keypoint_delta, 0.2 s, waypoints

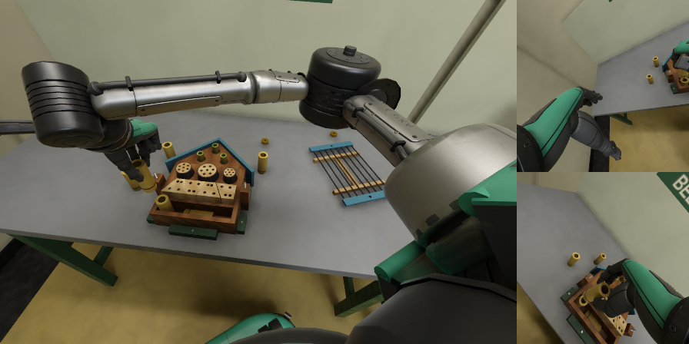R -223 311 281, 1 100 0, -24 0 97, 23, tips 15 28 124, 23 66 125, 6 66 125, -10 43 56, -22 42 51. L -464 108 90, 0 100 0, 32 0 -95, 96, tips 15 12 123, 21 -106 124, 4 -106 125, -13 -107 122, -28 -104 102. Base. Head -28 43. Camera 505, 3 74 67, 100 -4 0

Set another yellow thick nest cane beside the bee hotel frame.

R432501505494501515501501486t501509498i499495499m500497499r500500500l501499501 L499500500501501500501501500 B500500500
